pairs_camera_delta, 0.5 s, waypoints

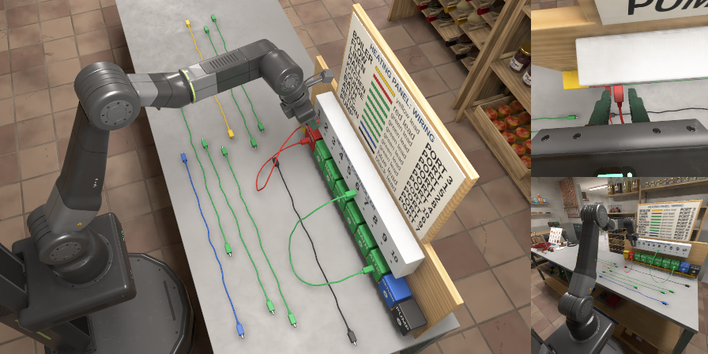R 120 -147 1203, 38 36 85, 34 81 -49, 26. Base. Camera 1178, 0 -52 -85

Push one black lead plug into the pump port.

position x=-44 y=+37 z=-60 rotation rx=+0.0 ry=+4.8 rz=+5.1 grip=+4 | base forward=+0 left=+0 turn_left=+0.0
